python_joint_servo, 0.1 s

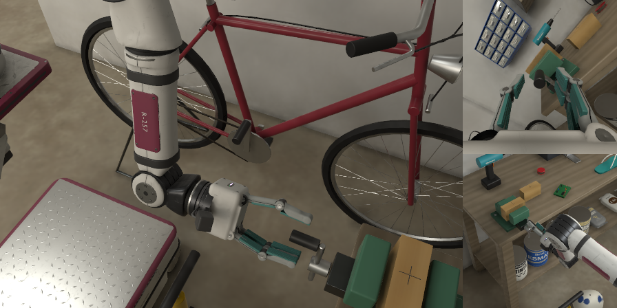R joints 76 73 -22 104 7 -84 -108, 130 -698 984, 0 -100 1, -62 0 -78, 57. Torso joints 530. Camera -188 -741 1589, 55 26 -79, 42 -91 0
arm.servo_j([1.333, 1.282, -0.383, 1.823, 0.123, -1.474, -1.883])
arm.gripper.move(0.057)
torso.move(0.530)

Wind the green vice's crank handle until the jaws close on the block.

arm.servo_j([1.334, 1.290, -0.389, 1.770, 0.122, -1.426, -1.883])
arm.gripper.move(0.031)
